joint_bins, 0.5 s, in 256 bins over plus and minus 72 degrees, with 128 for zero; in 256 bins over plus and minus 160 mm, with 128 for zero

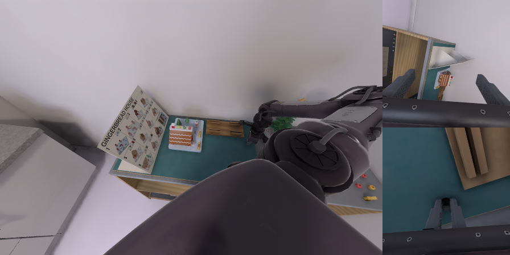R joints 87 102 -129 90 -48 1 -133, 221 -588 25, 0 0 -100, 50 -86 0, 14. L joints 105 146 -86 122 -72 48 138, 262 438 365, 66 -56 -50, 45 -23 86, 110. Torso joints 859. Base. Head -38 52. Camera 110 -47 713, 49 -38 -79, -61 -79 0

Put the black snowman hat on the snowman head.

128 133 148 138 108 123 126 1 128 128 128 128 128 128 128 255 128 128 128 128 128 128
